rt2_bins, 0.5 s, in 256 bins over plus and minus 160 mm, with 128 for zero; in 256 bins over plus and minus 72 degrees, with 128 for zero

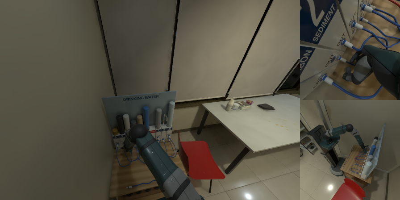R 617 300 861, 38 72 -59, 8 -66 -75, 10, tips 18 30 107, 17 67 108, 7 43 74. Camera 28 156 1775, 83 -16 -54, -19 -98 0

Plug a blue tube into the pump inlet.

0 77 137 175 122 117 153 231 128 128 128 129 126 128 128 128 128
